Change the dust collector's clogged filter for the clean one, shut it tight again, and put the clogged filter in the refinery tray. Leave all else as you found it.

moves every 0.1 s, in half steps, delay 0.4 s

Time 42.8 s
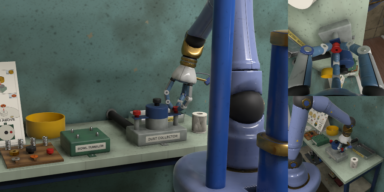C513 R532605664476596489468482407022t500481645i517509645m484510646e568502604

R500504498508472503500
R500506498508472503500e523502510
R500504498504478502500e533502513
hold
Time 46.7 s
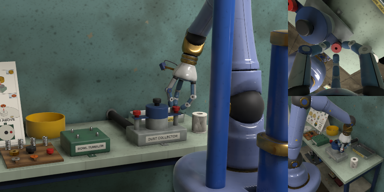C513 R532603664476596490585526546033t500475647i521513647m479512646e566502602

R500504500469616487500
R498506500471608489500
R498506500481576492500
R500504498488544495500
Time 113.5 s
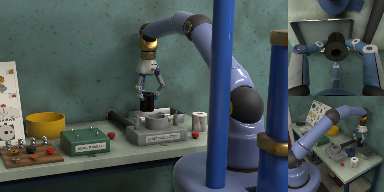C513 R506608713500600500401500512050t500468646i529517646m471517646e546534642

R500532500
R500530500t500510497i487493496m513493496
R500518500t500503499i495498499m504497499
Rt500499500i501500500m499500500
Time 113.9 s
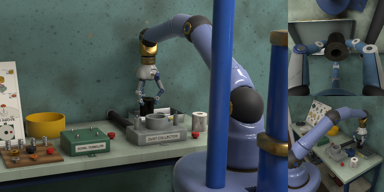C513 R506613713500600500401500512050t500468646i529517646m471517646e546535643

Rt500499500i501500500m499500500
Rt500498500i501501500m499501500
Rt500498500i502501500m499501500
Rt500494500i505503500m495503500
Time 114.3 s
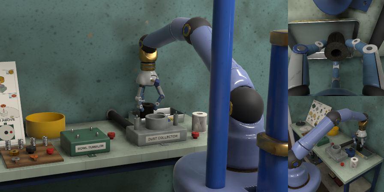C513 R506618713500600500401500512051t500467646i529517646m470517646e546536644

Rt500493500i506504500m494504500
Rt500494500i505503500m495503500
hold
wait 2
R502482500
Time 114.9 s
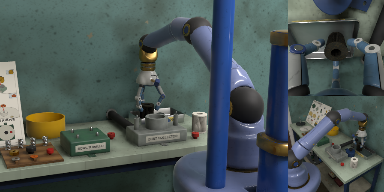C513 R506618713500600500401500512063t500460646i534520646m465520646e546536644

R502462498
R506448495502500500500
R517444487508500501500
R547446470518500506500
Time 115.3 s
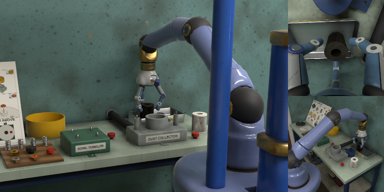C513 R506618713500600500401500512069t500458646i537521646m463521646e546536644

R577456450527500508500
R596472436529500509500
R602490431526500506500
R604502431518500504500
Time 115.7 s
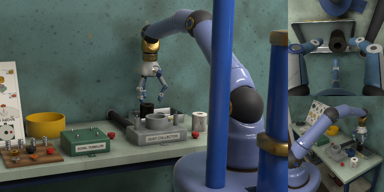C513 R509607711499600505401498512069t500458646i537522646m463521646e548530640

R604508431510500501500
R602514435500500496500
R596516440495502494500
R574516454492502495500
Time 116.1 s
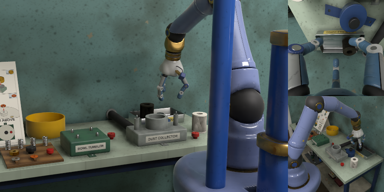C513 R529602698493596525401490511069t500458646i537522646m463521646e562508617

R549512466490500495500
R526506482
hold
hold
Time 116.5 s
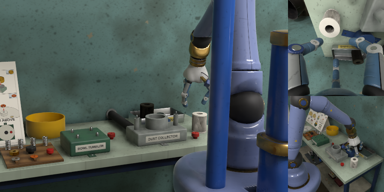C513 R550605685494596527401491511069t500457646i537522646m463521646e570501601

hold
hold
R502520500i499499500m501500500
R502540500
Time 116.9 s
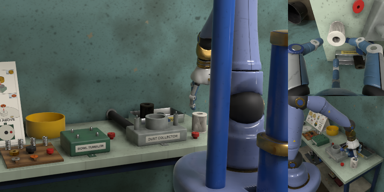C513 R555606682496597524401493511069t500458646i537522646m463521646e571501599

R502544502
R500538500
R500534500
R500530500
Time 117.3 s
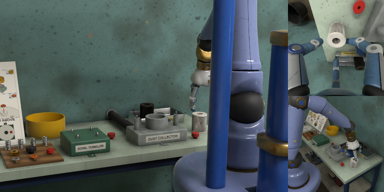C513 R555609682496597524401493511069t500457646i537521646m463521646e571501600

R500518500
hold
hold
Rt500502500i498499500m502498500
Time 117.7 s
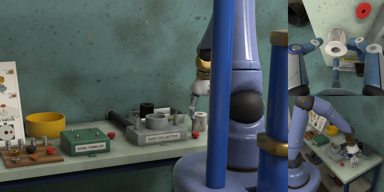C513 R555617682496597524401493511068t500457646i536521646m464521646e571503605

Rt500508500i496498500m504497500
Rt500510500i496498500
Rt500505500i496498500m504498500
Rt500503500i496498500m504498500
Ri496497500m504498500
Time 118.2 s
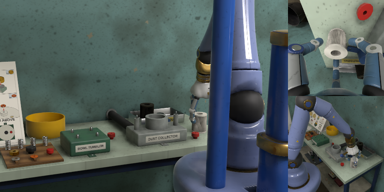C513 R555619682496597524401493511067t500458646i536521646m464521646e570503607

Rt500503499i496498499m504498499
Rt500510497i488493496m512493496
Rt500516495i481489493m519489493
Rt500516495i480489492m520488492
Ri480489492
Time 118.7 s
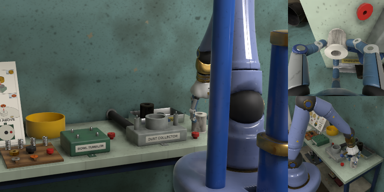C513 R555619682496597524401493511054t500466647i531518647m469518647e570503607

hold
Rm519489493
hold
hold
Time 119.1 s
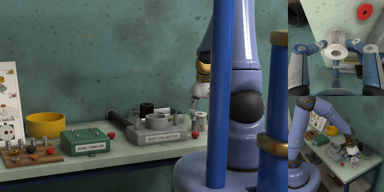C513 R555619682496597524401493511050t500469646i530517646m470517646e570503607

R500482500
R498458498
R491432493
R481416488
R464412477
R445418463
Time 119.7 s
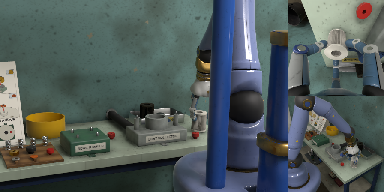C513 R555616682496597524401493511050t500469646i529517646m470517646e571503606

R428434454
R418452447
R411472442
R407486440
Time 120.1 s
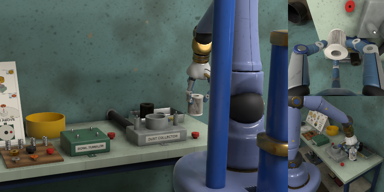C513 R549599678496597524401493511050t500469646i529517646m470517646e570500595

R409500442
R416512447
R437520458
R460520474
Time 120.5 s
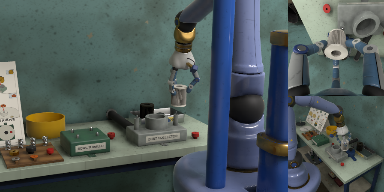C513 R532590667496597525401493511050t500469646i529517646m470517646e569499584

R481514488
hold
hold
R502498500500500502500
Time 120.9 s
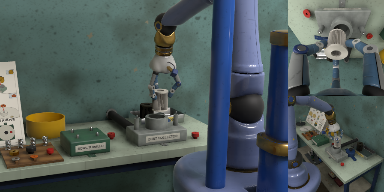C513 R516592657497597524401494512050t500469646i529517646m470517646e568499584

Rm520490493
hold
R500502500
R498512500498500500500
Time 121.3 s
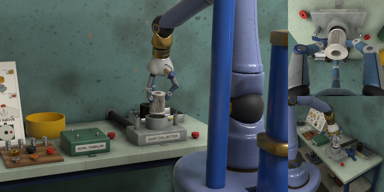C513 R515594656496597524401493511050t500469646i529517646m470517646e567499585

R498520502
R500524502
R500520500
R500510500
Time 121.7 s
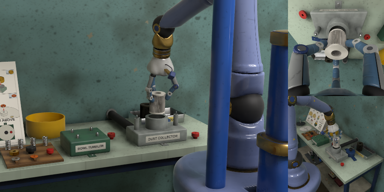C513 R515594656496597524401493511050t500469646i530517646m471517646e567499585

hold
hold
R500500500
R500502500
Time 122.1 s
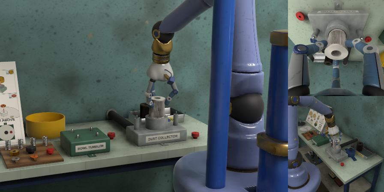C513 R515599656496597523401493512050t500469646i530517646m471517646e566499588

R500512500
R500522500
R500526500
R500526500
R500526500
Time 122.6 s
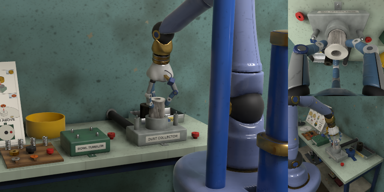C513 R515599656496597523401493512050t500469646i530517646m471517646e566499588

R500524500t500511497i485492495m514492496
R500514500t500504499i495497499m505497499
R500504500t500499500i501500500m499500500
Rt500499500i501500500
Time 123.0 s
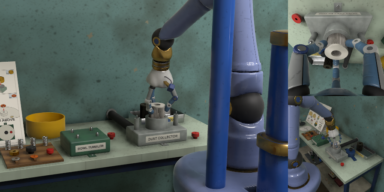C513 R515605656496597523401493512050t500469646i530517646m471517646e565500591

Rt500498500i502501500m499501500
Rt500498500i502501500m499501500
Rt500493500i505503500m496503500
Rt500493500i506504500m495503500
Rt500494500i506504500m496502500
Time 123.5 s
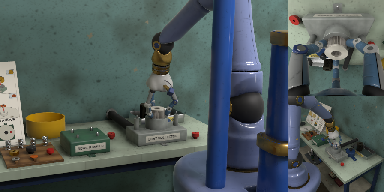C513 R515608656496597523401493511054t500467646i531518646m468518646e564500593

Ri506503500m498501500
hold
Ri500500501
Ri498499500
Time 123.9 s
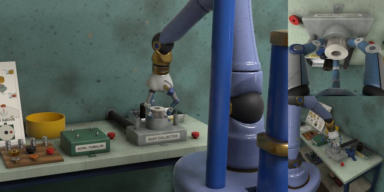C513 R515607656496597523401493511065t500460646i535520646m465521646e564500593

hold
Ri498499500
R500496500t500502500i498499500m502499500
R500484500t500508500i493496500m507496500
R500468500t500511500i490494500m510494500
R502456504498502500500t500501500i498499500m502499500
R503454516496504500500t500506499i491495498m509495498
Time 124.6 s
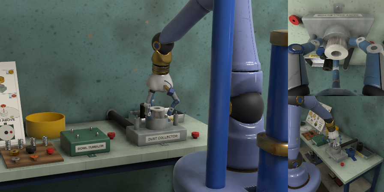C513 R515608656496597523401493511069t500458646i537522646m464521646e564500593

R506460547490508499500t500513496i484491494m516491494
R509472579482516498500t500518494i479488491m521488491
R511496601478520500500t500498501i503502502m497501502
R513520608478522500500t500492504i509505505
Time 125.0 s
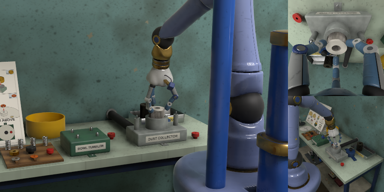C513 R515602656496597523401493512052t500466646i530517647m471517646e565499590

R512546597482520498500
R509562579486516497500m495503502
R506562547492510499500
R502550520498506500500
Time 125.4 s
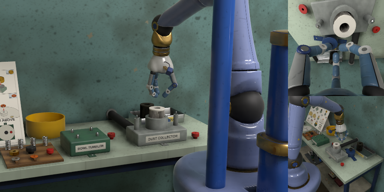C513 R516596671498599512403495523021t500479643i515509641m486508641e563502603

R499526506
hold
hold
hold
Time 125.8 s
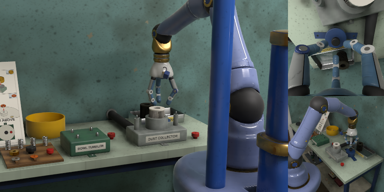C513 R519607687500600500406500534043t500470647i525514646m474515647e559512623

hold
R502520498t500501500i499500500m501499500
R502538498i500500501m501500500
R500542500
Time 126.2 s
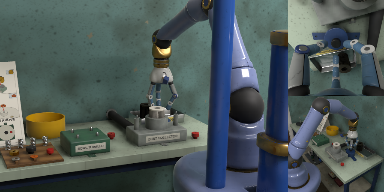C513 R518611688500600500406500535043t500470647i525515646m474515647e558514625

R500536500
R500520500
Ri500500499
R500500498
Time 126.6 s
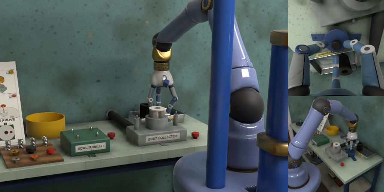C513 R519615687500600500406500535042t500471647i525515647m475514647e558514626

Rt500503500i496498500m502498500
Rt500505500i495497500m504497500
R500500500t500505500m504497500
Rt500505500i495497500m505498500
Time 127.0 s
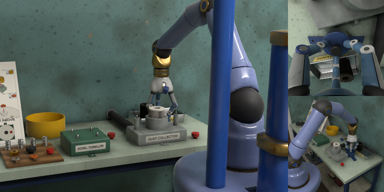C513 R519620687500600500406500535042t500471647i525515647m475515647e557516628

Rt500505500i496497500m505498500
Rt500501500i499499500m502499500
Rt500506497i491495496m509495496
Rt500515493i481489489m519489489
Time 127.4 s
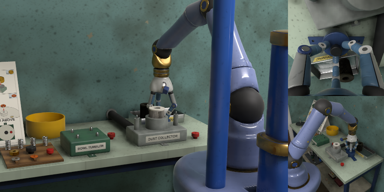C513 R519620687500600500406500535033t500476647i521512647m478512647e557516628

Rt500522488i472484481m528484481
Rt500523487i471483479m529483479
Rt500523487i471483479m529483479
hold
hold
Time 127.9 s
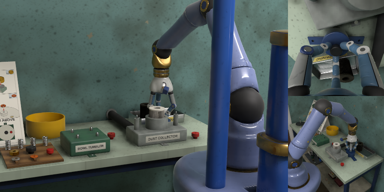C513 R519620687500600500406500535024t500481646i517510646m482510646e557516628

hold
hold
R500498500
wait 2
R500478500
R500452500
R500424498
R501404494500498500500
R498394478498494500500
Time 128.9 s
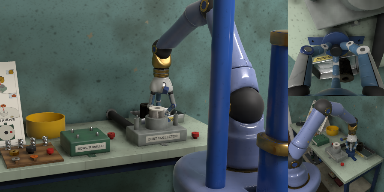C513 R519620687500600500406500535023t500481645i517510646m483510645e557516628

R494396457498492500500
R490410433500488500500
R488428413500482500500i470483478m529484480
R487452400498480500500
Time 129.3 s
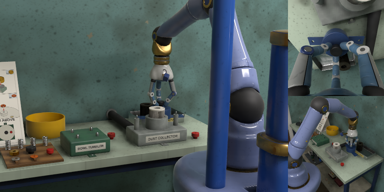C513 R519605687500600501406500535023t500481645i517510646m483510645e559512622

R487474400498480498500
R489496423498484498500
R492510449498488500500
R496512476
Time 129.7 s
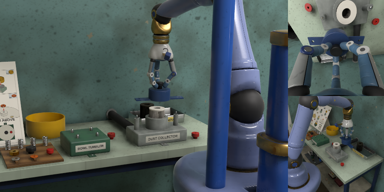C513 R517586674500600501403499526023t500481645i517510646m483510645e562504608

hold
hold
hold
hold
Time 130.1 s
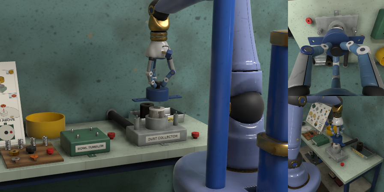C513 R514584658500600501401500515023t500481645i517510646m483510645e564501596

R502514498
R502530498
R502532498500498500500
R502528498
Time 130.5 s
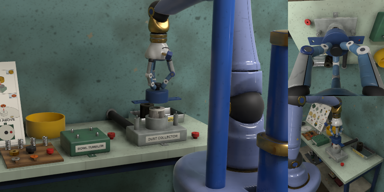C513 R514585656500600500401500514023t500481645i517510646m483510645e564500595

R500524500
R500524500
R500524500
R500522500
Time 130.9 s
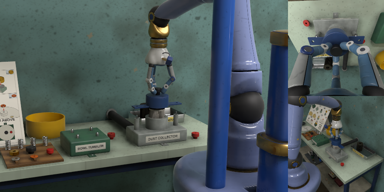C513 R514590656500600500401500513023t500481645i517510646m483510645e564501596

R500514500
hold
hold
hold
